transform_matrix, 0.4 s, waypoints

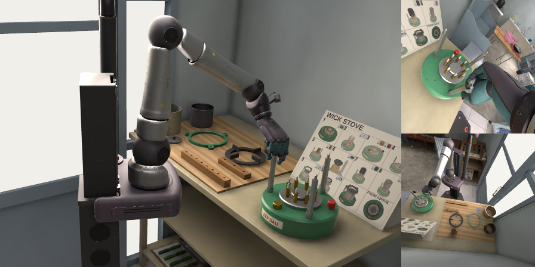R 461 -17 195, -1 0 -100, 49 -87 -1, 14, tips 15 26 124, 15 68 125, 7 43 72, -10 40 62, -22 39 56. Base. Camera -98 -1204 776, 23 90 -37, 97 -22 6
matrix: 0.872 0.489 -0.006 0.461 0.489 -0.872 0.005 -0.017 -0.003 -0.007 -1.000 0.195; gripper: 0.014; thumb: 0.015 0.026 0.124; index: 0.015 0.068 0.125; middle: 0.007 0.043 0.072; ring: -0.010 0.040 0.062; little: -0.022 0.039 0.056
base: 0.000 0.000 0.000

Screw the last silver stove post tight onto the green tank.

matrix: 0.308 0.951 -0.004 0.460 0.951 -0.308 0.002 -0.016 0.000 -0.004 -1.000 0.196; index: 0.015 0.067 0.125; middle: 0.007 0.043 0.074; ring: -0.010 0.039 0.065; little: -0.021 0.039 0.059
